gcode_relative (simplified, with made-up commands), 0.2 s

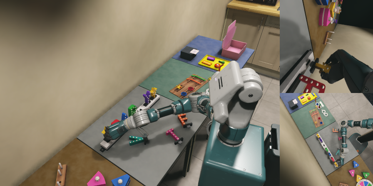R 616 -154 105, 81 -24 -53, 27 96 -2, 16, tips 15 24 124, 15 66 125, 7 45 63, -10 42 56, -22 42 51. Base. Camera 125 501 1045, 31 -70 -64, -93 -38 -4

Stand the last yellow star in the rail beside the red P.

G91 G1 X1.4 Y0.5 Z-2.9 A0.0 B-0.5 C0.4 S0.8
M100 (thumb) 0.1 1.0 0.2
M100 (ring) 0.2 0.8 -0.9
